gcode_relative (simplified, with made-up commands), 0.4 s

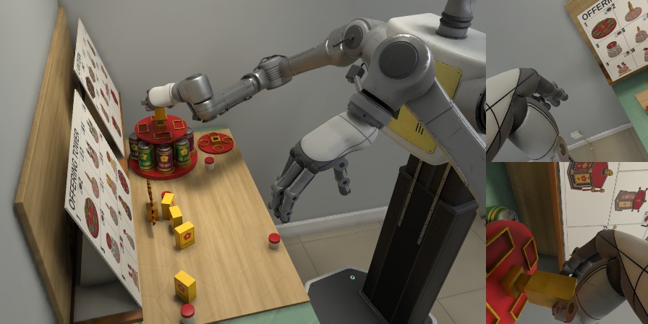R 583 -625 246, -15 -80 -58, 98 -20 2, 29, tips 15 28 134, 26 72 135, 7 73 135, -11 46 60. L 572 238 515, 0 0 -100, -100 0 0, 104, tips 9 10 133, 25 -112 135, 7 -113 135, -11 -113 131. Base. Camera 907 649 948, -37 -72 -59, -90 43 4

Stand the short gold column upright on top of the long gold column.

T1 G91 G1 X0.4 Y0.8 Z-8.8 A0.0 B0.0 C0.0 S14.2
